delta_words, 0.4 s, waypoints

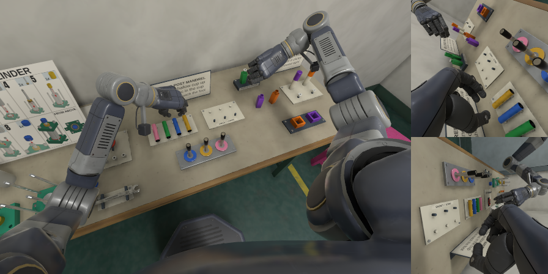R 173 459 537, -49 78 39, -61 0 -79, 6, tips 17 32 106, 18 62 108, 6 43 74, -10 40 66, -21 39 60. L -111 490 392, -9 95 30, -94 2 -34, 22, tips 15 -28 124, 23 -65 125, 6 -65 125, -10 -40 66, -21 -39 60. Base. Head -14 59. Camera 635, 0 86 51, 100 0 0

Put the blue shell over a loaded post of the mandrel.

R right 0 open 1t500500501i500499500m500500500r500500500l500500500 L left 15 down 106 away 37 tipnear 25 cw 1 tipright 12 open 1t500500500i500500500m500500500r500500500l500500501 B500500500 E501500
